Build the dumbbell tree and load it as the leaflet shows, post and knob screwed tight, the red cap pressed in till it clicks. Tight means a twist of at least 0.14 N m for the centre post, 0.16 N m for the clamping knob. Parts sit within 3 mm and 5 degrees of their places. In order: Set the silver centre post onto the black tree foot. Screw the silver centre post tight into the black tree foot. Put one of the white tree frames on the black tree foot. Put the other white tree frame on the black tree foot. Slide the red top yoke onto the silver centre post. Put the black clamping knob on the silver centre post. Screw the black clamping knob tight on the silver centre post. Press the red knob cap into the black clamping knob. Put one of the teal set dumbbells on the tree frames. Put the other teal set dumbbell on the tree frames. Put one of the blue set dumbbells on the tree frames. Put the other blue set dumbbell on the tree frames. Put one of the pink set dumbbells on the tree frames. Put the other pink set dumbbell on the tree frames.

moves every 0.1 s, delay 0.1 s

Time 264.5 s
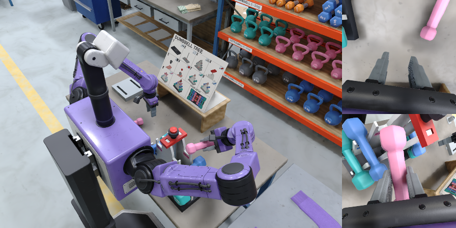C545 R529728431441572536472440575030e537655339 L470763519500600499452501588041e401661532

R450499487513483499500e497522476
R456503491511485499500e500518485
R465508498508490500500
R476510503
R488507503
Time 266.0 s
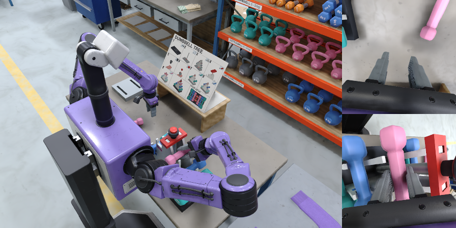C545 R507739429434567533456430556030e539663336 L470763519500600499452501588041e401661532

R500507499
R500504500
hold
hold
hold
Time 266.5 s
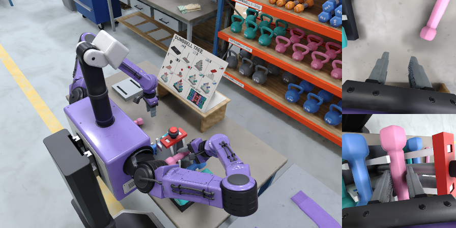C545 R507741429434568534456429555030e540664337 L470763519500600499452501588041e401661532

R501499500500500500500
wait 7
R500499500500500500510
R500500500
hold
hold
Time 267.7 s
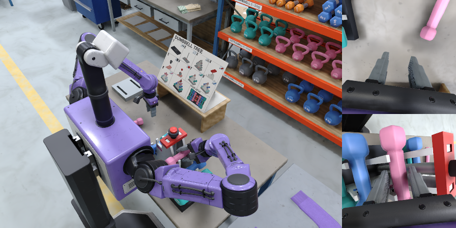C545 R507741429435568534456430555040e540664337 L470763519500600499452501588041e401661532

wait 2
R507492496 L492504503496501500500
R516484492499500500500 L484509507492502500500
R524477491498500497500 L473515512487504501500
R527475494497499494500 L465518515483505501500
R525480500495499489500 L461520516481506501500
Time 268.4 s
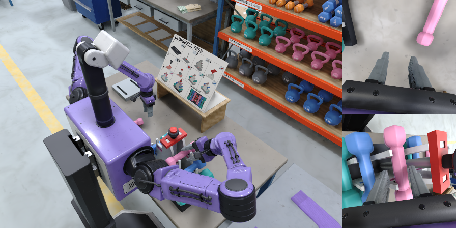C545 R513735426436569533455431556040e538663333 L463766522499599488455510589041e394666534

R522486505493498484500 L461520515480506501500e467531499
R519491508491497481500 L462519515480506502500e478527499
R518491509491497480500 L463519516480507502500
R518492509492498480500 L462519516481507501500
R518491509492498480500 L463519515482506501500
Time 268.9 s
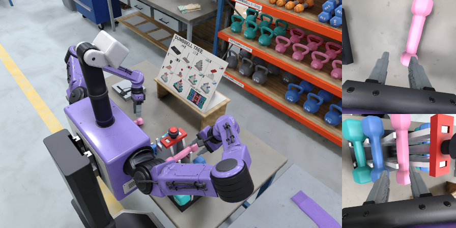C545 R523730428455587522438452562040e534650339 L446775529494591458463537585041e381679534

R519491508492498480500 L470518509486504501500
R518491508491497480500e485472528 L480517503491503501500
R519491509492497480500e484474528 L490512499496502501500
R519490509492498481500e482476529
R518490509493498482500
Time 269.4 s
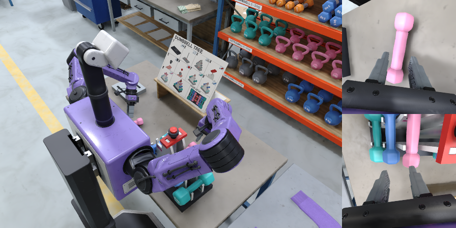C545 R531726432483598508425482563040e527636352 L436782532491582444467551580041e383683535

R515491507494499485500 L500500500500500500500
R509494505496499490500
hold
hold
hold
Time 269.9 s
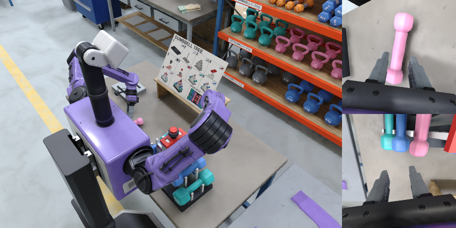C545 R536723435500600500422500563040e521629361 L435783532491582444467551579041e383683535

R501500499
hold
hold
L499505496
L499510492
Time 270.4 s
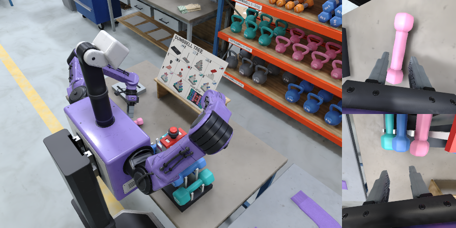C545 R536723435500600500422500563040e521629361 L436783532490582444467551580041e383683535

L499514489
L499515490
L499515490
L498515490501500500500
L498515489
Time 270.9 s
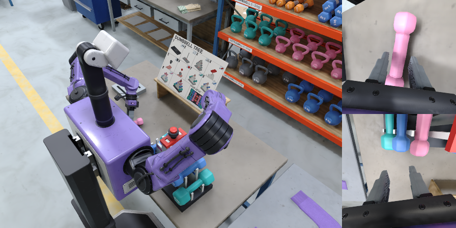C545 R536723435500600500422500563040e521629361 L435789528490582444467551580041e385685536

L498514490
L499509493
hold
L500501499
Le499503500
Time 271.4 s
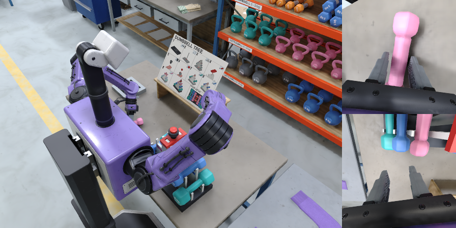C545 R536723435500600500422500563040e521629361 L434793525490583445467550580041e387686536

hold
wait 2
L500500500
L500499501
L499498501
hold
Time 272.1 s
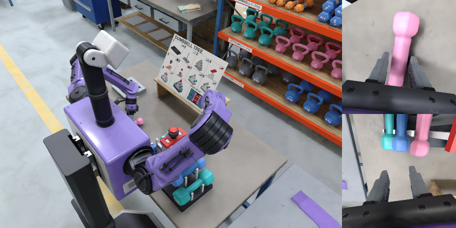C545 R536723435500600500422500563040e521629361 L434793525490583445467550580041e386686536

hold
L500500500
hold
L501500500500500500474
hold
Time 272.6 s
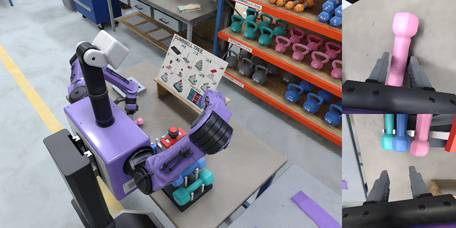C545 R536723435500600500422500563040e521629361 L434793525490583444467550580040e386686536

hold
L500500500
L500498500
L501488498
L504475495500499500500
L513464484500498500500e480492493
L521460472499497500500
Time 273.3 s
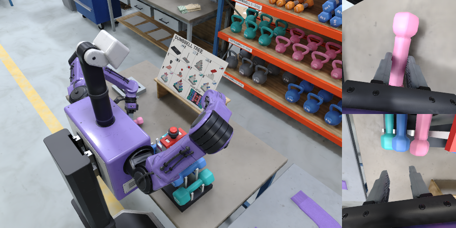C545 R536723435500600500422500563040e521629361 L435790525491583445466550580031e383685535

L528459463499497500500
L531461460499496500500
L533463459499496500500
L532464458499496500500e512486502
L532464457499496500500e515484502
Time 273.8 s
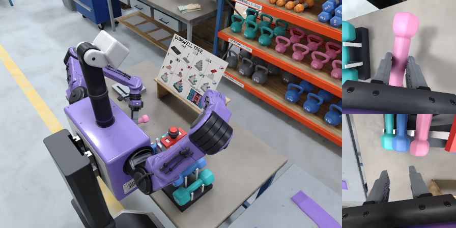C545 R536723435500600500422500563040e521630361 L446772509494583444462550578031e380680534

L532464457499495500500e518482502
L533464457499495500500e523480502
L533463458500495499500
L533464458500495499500
L533464458499495499500
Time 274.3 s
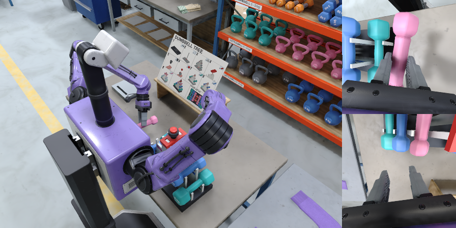C545 R536723435500600500422500563040e521629361 L460757490497583444456549575031e389671534

L533464457499495500500
L533464457499496500500e533476494
L533464457499496500500
L533464457499496499500
L533464458499495499500
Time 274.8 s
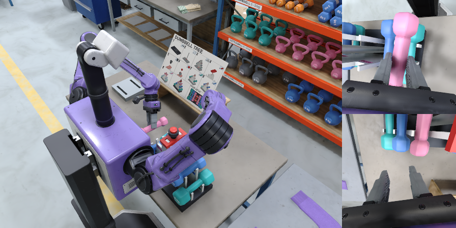C545 R536723435500600500422500563040e521629361 L475741471501583444451549572031e405659532

L532466459499495499500
L529478463
L524492470499498499500e531494489
L515500481
hold
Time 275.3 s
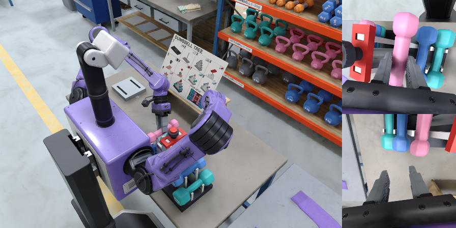C545 R536723434500600500422500563040e521629361 L487730453504583444447549569031e420650524

L502499499
hold
hold
L502505498
L504511496499499501500
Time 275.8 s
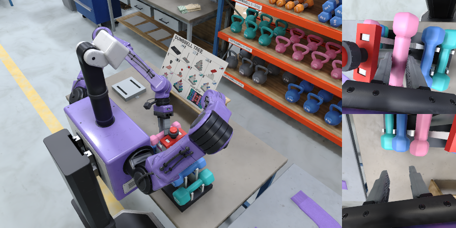C545 R536723435500600500422500563040e521629361 L489731451505583444447550568031e422650524

L503515497
L501515499
L499514500
L499512500
L499510500
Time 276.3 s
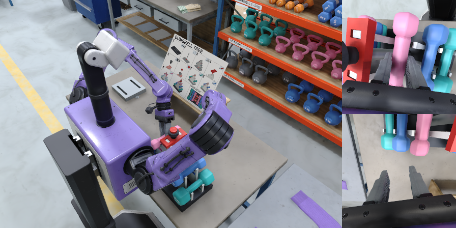C545 R536723435500600500422500563040e521629361 L490737450505582443446550568031e427652524

L500507500
hold
hold
L500501499500500500510
hold
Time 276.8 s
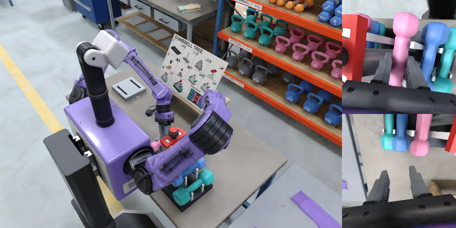C545 R536723435500600500422500563040e521629361 L490741450505582443446550568031e428653524

hold
hold
hold
hold
R505500493 L499491507
R512500485 L499481514
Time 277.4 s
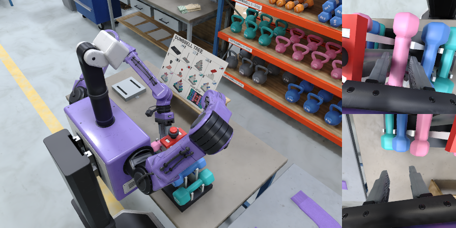C545 R536723435500600500422500563040e521629361 L490741450505582443446550568041e428653524

R520500475 L499469522501500500500
R523500470e505509471 L498464527504501500500e472490502
R523500471 L499463532510502501500
R519500477 L500465535515502501500
R512500486 L501466538519502502500
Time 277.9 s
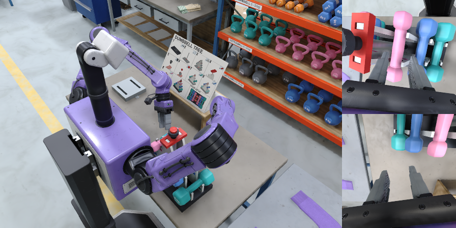C545 R544723424500600501422499563040e522632351 L490728460505585447447547570041e418649525

L501467538520502502500
L501466539521503502500
L501467539521503502500e493478480
R500500500 L501466539521503502500e494481480
L502466539521503502540e495483481
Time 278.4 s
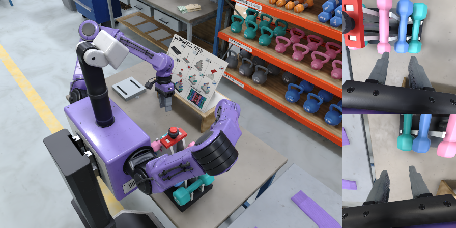C545 R547723421500600500422500563040e522633348 L490713477502597474449523583041e412638516

L502469534518502501540
L502475527514501501540
L501485516509501501524
L500494508
hold
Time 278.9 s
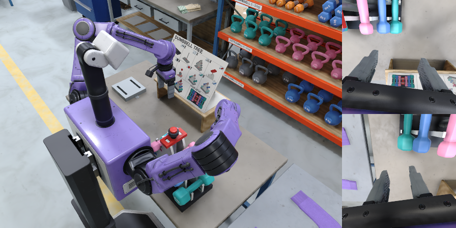C545 R547723421500600500422500563040e522634348 L491701491501600498451502587089e410632509

hold
hold
hold
hold
hold
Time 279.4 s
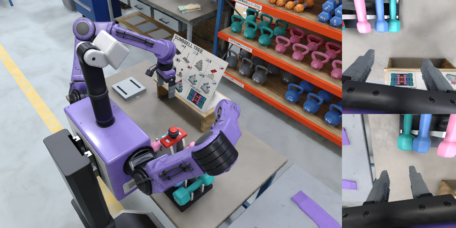C545 R547723421500600500422500563040e522634348 L491700491500600500452500588094e410632509

hold
hold
hold
hold
hold
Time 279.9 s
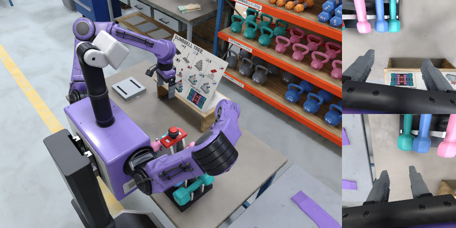C545 R547723421500600500422500563040e522634348 L491700491500600500452500588094e410632509

done
